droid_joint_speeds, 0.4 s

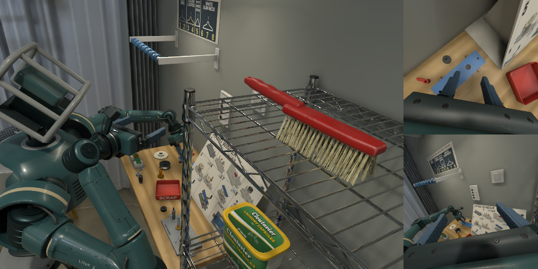R joints 75 31 -9 142 -106 88 41, 325 -84 500, 63 77 -7, 77 -63 0, 110. L joints 49 70 -47 89 -91 70 -27, 520 402 92, 36 -29 -89, -63 -78 0, 47. Torso joints 401. Base. Camera 332 -787 850, 19 86 -47, 98 -19 5

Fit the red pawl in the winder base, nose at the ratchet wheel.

[0.00, 0.00, 0.00, 0.00, 0.00, 0.00, 0.00, 0.00, 0.37, -0.39, 0.02, -1.29, 0.03, 0.35, -1.03, 0.54, 0.000, 0.000, 0.000, 0.000]
